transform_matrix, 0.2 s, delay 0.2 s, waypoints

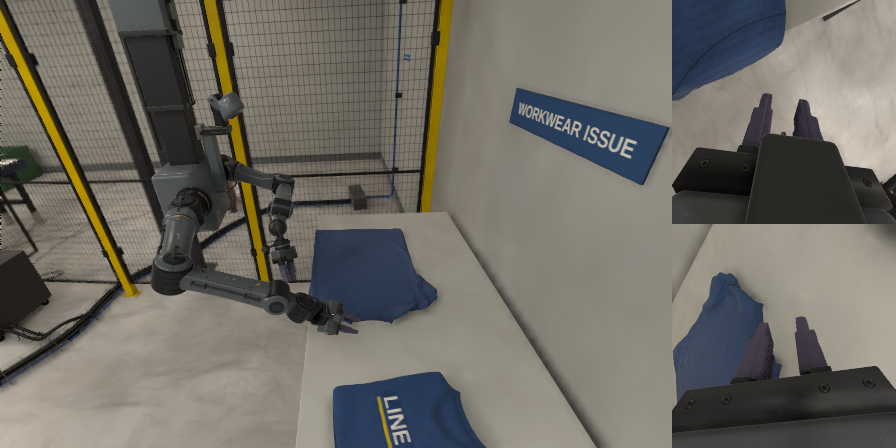R 587 -566 915, 76 17 -63, -26 -81 -53, 28. L 369 -285 903, 13 -47 -87, -64 -71 28, 28. Base. Camera 502 -1300 1713, 5 87 -49, 100 -9 -5
right matrix: 0.594 -0.262 0.761 0.587 -0.567 -0.807 0.166 -0.566 0.570 -0.530 -0.628 0.915; gripper: 0.028
left matrix: 0.753 -0.644 0.133 0.369 -0.525 -0.710 -0.469 -0.285 0.397 0.284 -0.873 0.903; gripper: 0.028
base: 0.000 0.000 0.000

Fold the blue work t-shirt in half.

right matrix: 0.637 -0.035 0.770 0.518 -0.362 -0.896 0.258 -0.550 0.681 -0.443 -0.583 0.915; gripper: 0.033
left matrix: 0.604 -0.750 0.270 0.365 -0.664 -0.661 -0.351 -0.214 0.442 0.033 -0.897 0.903; gripper: 0.033
